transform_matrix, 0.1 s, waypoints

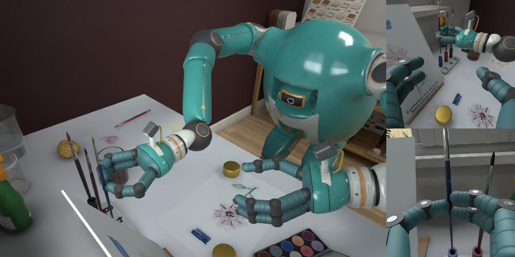R 848 16 183, 100 2 -2, 2 -100 1, 1, tips 0 -10 129, 12 8 130, -12 7 130. L 676 205 215, 52 -82 -24, -85 -53 -1, 75, tips 0 46 146, 12 -45 147, -12 -45 147. Base. Camera 966 380 536, -57 -62 -54, -74 67 1
right matrix: 0.019 0.017 1.000 0.848 0.008 -1.000 0.017 0.016 1.000 0.007 -0.019 0.183; gripper: 0.001; thumb: 0.000 -0.010 0.129; index: 0.012 0.008 0.130; middle: -0.012 0.007 0.130
left matrix: 0.124 -0.845 0.520 0.676 -0.207 -0.535 -0.820 0.205 0.971 -0.006 -0.241 0.215; gripper: 0.075; thumb: 0.000 0.046 0.146; index: 0.012 -0.045 0.147; middle: -0.012 -0.045 0.147
base: 0.000 0.000 0.000

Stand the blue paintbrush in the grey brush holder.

right matrix: 0.013 0.016 1.000 0.850 -0.001 -1.000 0.016 0.015 1.000 -0.001 -0.013 0.159; gripper: 0.000; thumb: 0.000 -0.009 0.127; index: 0.012 0.007 0.129; middle: -0.012 0.004 0.129
left matrix: 0.124 -0.845 0.520 0.676 -0.207 -0.534 -0.820 0.205 0.971 -0.006 -0.241 0.215; thumb: 0.000 0.047 0.146; index: 0.012 -0.046 0.147; middle: -0.012 -0.046 0.147
